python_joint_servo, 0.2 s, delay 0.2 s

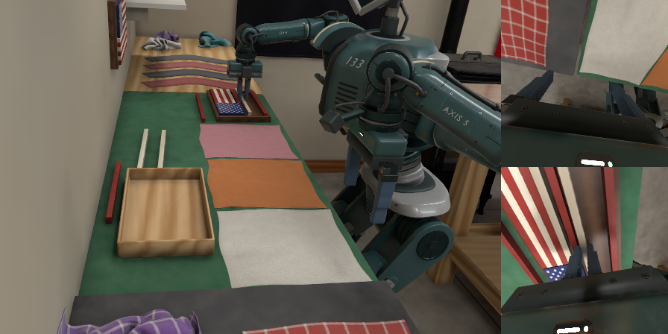R joints 75 110 -80 117 -88 84 -84, 265 -505 40, 0 0 -100, -100 -3 0, 11. L joints 101 108 -69 132 110 -115 28, 219 420 172, 0 0 -100, 0 -100 0, 110. Torso joints 320. Base. Camera 538 1061 535, -18 -89 -43, -98 16 8
right.servo_j([1.306, 1.915, -1.401, 2.049, -1.528, 1.461, -1.462])
right.gripper.move(0.011)
left.servo_j([1.761, 1.887, -1.205, 2.305, 1.915, -2.004, 0.484])
left.gripper.move(0.110)
torso.move(0.320)
base.move(0.000, 0.000, 0.000)

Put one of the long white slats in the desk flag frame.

right.servo_j([1.303, 1.896, -1.398, 2.038, -1.530, 1.462, -1.455])
right.gripper.move(0.008)
left.servo_j([1.761, 1.885, -1.205, 2.305, 1.915, -2.005, 0.486])
